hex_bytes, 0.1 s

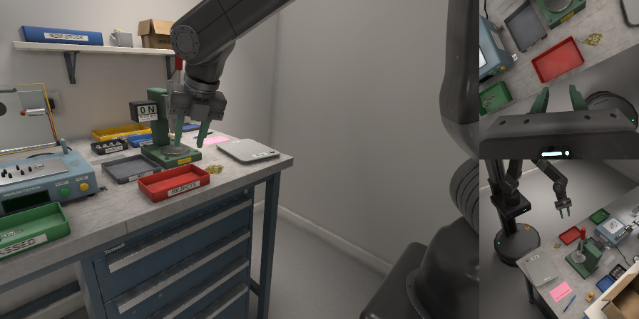R -113 167 537, -28 93 24, 92 18 34, 40. Camera 324, 1 37 93, 100 -2 0

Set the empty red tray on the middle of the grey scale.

80D6FD8D67F486A6D0A20
